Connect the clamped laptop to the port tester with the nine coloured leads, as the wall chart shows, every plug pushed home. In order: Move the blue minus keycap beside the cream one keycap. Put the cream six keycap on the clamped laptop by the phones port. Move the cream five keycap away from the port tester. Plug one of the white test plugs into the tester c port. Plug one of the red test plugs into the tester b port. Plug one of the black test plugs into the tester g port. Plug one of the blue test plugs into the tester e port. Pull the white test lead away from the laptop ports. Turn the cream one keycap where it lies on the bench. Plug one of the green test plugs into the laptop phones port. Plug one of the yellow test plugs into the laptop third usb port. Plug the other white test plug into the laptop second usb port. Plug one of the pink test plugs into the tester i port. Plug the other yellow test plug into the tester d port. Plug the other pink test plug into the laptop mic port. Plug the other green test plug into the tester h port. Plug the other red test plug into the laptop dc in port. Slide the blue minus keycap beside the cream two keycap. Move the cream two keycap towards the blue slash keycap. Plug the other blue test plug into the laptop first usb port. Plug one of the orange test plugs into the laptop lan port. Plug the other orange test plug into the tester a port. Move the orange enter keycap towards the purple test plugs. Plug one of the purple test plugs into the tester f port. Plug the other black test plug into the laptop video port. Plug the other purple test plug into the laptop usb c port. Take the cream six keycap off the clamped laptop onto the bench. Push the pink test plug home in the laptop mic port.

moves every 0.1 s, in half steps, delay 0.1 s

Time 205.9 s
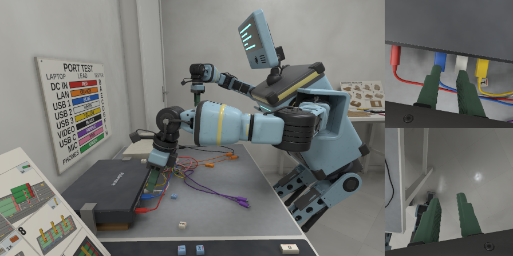C514 R506547580497600499468500595023e559513633 L470578400467594506517500599023e563532380

L564502583500570498500
L564504585500570498503
L566504583502570498500
L566502583502572498500
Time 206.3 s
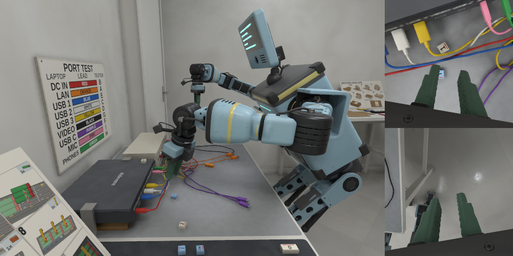C514 R506547580497600499468500595023e559513633 L484578418475594522564500577026e568534376

L566502583500572498500e502498498
L566504583500572498500e500496500
L568502583502570498500
L569502581502570498500
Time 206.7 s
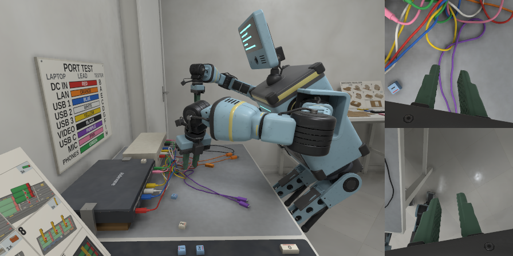C514 R506547580497600499468500595023e559513633 L499579436490594531595500533026e568533377

L567504579500570498500
L567502579500570500500
L567502577502570500500e471496520
L567502577502570498500
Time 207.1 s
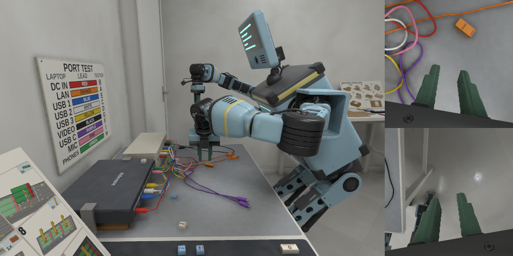C514 R506547580497600499468500595023e559513633 L514579454507594532598500479026e562534380

L567500575500570498500
L565502575500570498500
L565502575500570498500
L565502573500568500500e446498554
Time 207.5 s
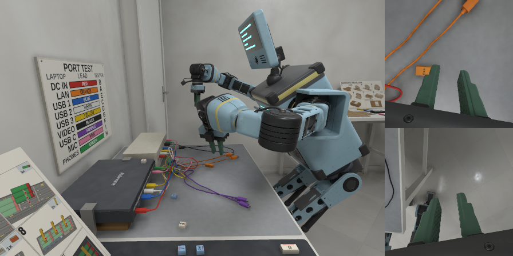C514 R506547580497600499468500595023e559513633 L528580470524594524573499431026e551535390

L560500566502562500500e450492559
L552500558502552498500
L539502547500530498500
L528502534
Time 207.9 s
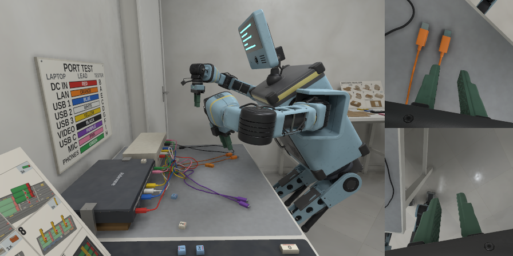C514 R506547580497600499468500595023e559513633 L540580483531594513542499409026e542534402

L513500517
L504500504
L500500500
hold
L500502502
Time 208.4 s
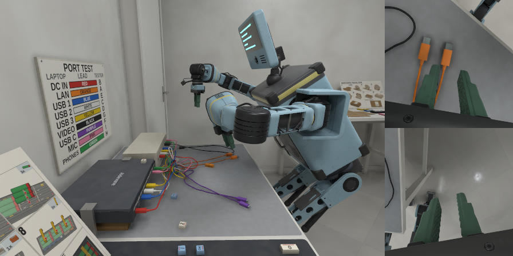C514 R506547580497600499468500595023e559513633 L542580485531594514542499409026e541534403

L504510506
L509520509502500500500
L513534509
L515544509
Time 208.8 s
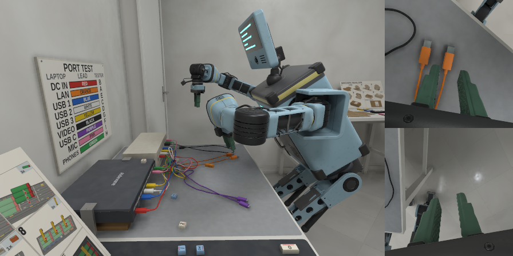C514 R506547580497600499468500595023e559513633 L543584487531594514542500409026e540537404

L513546509e498518504
L512544507
L510532505
L506520502
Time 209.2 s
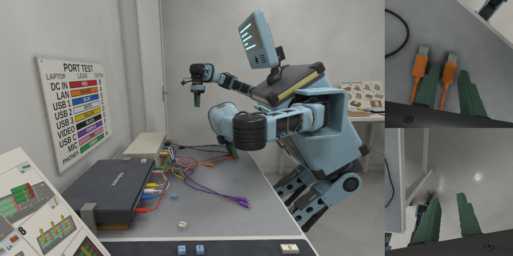C514 R506547580497600499468500595023e559513633 L546594489531594514542500409026e540541405

L502508500
hold
hold
L500500500500500500474
hold
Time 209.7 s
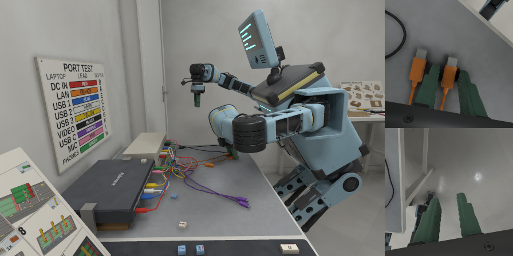C514 R506547580497600499468500595023e559513633 L546595489531594514542500409026e540541405

hold
hold
hold
hold
L500478500
